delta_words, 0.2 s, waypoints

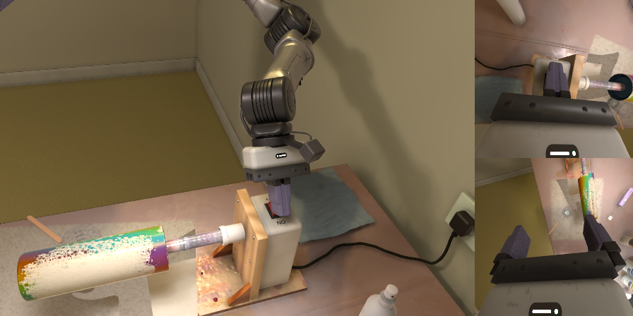R -323 205 533, 57 82 5, 23 -10 -97, 94. L 100 467 435, 17 80 -57, -96 -1 -29, 0. Camera 674, 4 64 76, 100 -6 0

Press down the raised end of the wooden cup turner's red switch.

R away 1 L down 5 away 2 tipaway 0 open 1
